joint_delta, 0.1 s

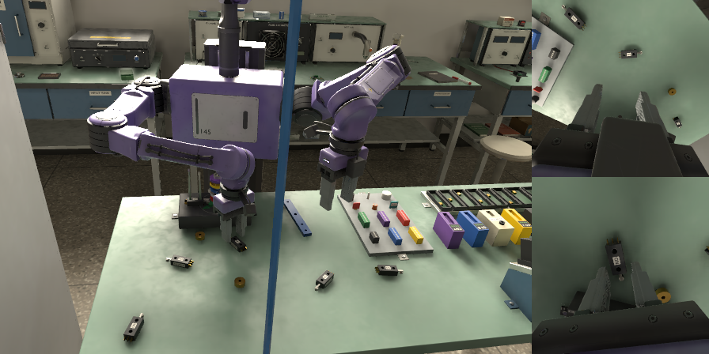R joints 91 8 86 91 58 105 7, 436 66 33, 0 0 -100, 66 -75 0, 33. L joints 147 44 39 90 -20 -104 98, 520 301 218, 0 0 -100, 62 -79 0, 52. Torso joints 624. Base. Camera 1267 162 698, -86 -2 -51, -6 100 5

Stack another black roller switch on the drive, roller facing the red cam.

R497499499500498497502500 B500500500
